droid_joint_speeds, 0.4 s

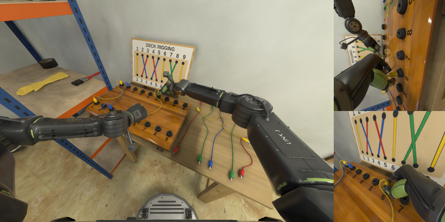R joints 81 13 -94 58 64 -27 87, 695 48 84, 12 70 -70, 98 -18 -2, 0, tips 21 38 123, 15 61 126, 7 45 63, -10 43 56, -22 42 51. L joints 80 51 -97 130 19 -68 24, 488 156 92, 60 40 -69, -56 83 -1, 12, tips 15 -27 124, 15 -66 125, 6 -43 73, -10 -41 65, -22 -40 59. Torso joints 416. Base. Head 0 46. Camera 103 0 527, 70 0 -72, 0 -100 0

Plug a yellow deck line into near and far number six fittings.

[0.05, 0.02, 0.02, 0.03, 0.10, -0.06, -0.09, 1.00, 0.000, 0.000, 0.000, 0.000, 0.000, 0.000, 0.000, 0.000, 0.000, 0.000, 0.000, 0.000, 0.000, 0.000, 0.000, -0.01, 0.01, 0.00, 0.03, -0.02, -0.02, 0.01, 0.95, 0.000, -0.016, 0.000, 0.000, 0.012, 0.000, 0.000, 0.000, 0.000, 0.000, 0.000, 0.000, 0.000, 0.003, 0.000, 0.000, 0.000, 0.000, 0.000, 0.00, 0.00]
